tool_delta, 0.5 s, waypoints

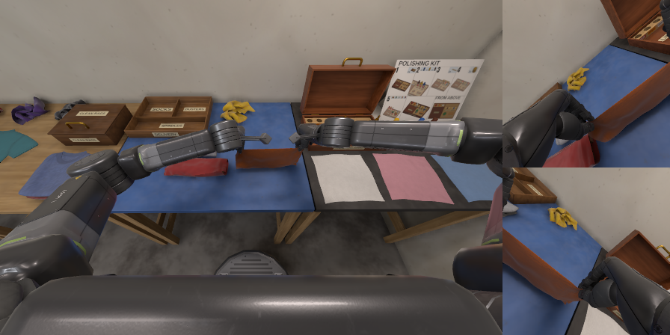R 187 482 438, -1 99 10, -14 -10 99, 0, tips 15 39 125, 22 52 126, 5 51 126, -13 47 121, -28 49 109. L -43 483 428, 0 99 10, -4 10 -99, 0, tips 16 -39 125, 23 -51 126, 3 -51 125, -13 -47 122, -28 -49 109. Base. Head 0 54. Camera 625, 0 82 58, 100 0 0

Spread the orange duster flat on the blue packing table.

R496525484496499505501t502523491i498486495m500494497r500500500l501500500 L498466486504501505500t502476490i497513495m500504498r500500500 B500500500
